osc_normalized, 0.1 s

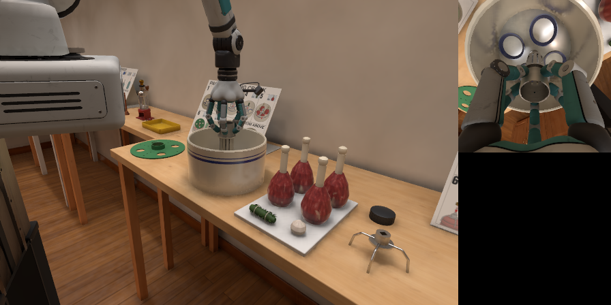R 459 316 1035, 0 0 -100, -92 -39 0, 41, tips 0 -29 146, 28 -9 145, 17 23 145, -17 23 145, -27 -9 146. Base. Camera 170 -446 1269, 34 87 -36, 93 -36 2

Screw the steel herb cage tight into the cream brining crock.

[-0.001, 0.001, -0.038, 0.006, -0.002, 0.007, 0.67, 0.000, 0.000, 0.000, 0.000, 0.000, 0.000, 0.000, 0.000, 0.000, 0.000, 0.000, 0.000, 0.000, 0.000, 0.000, 0.000, 0.000, 0.000]
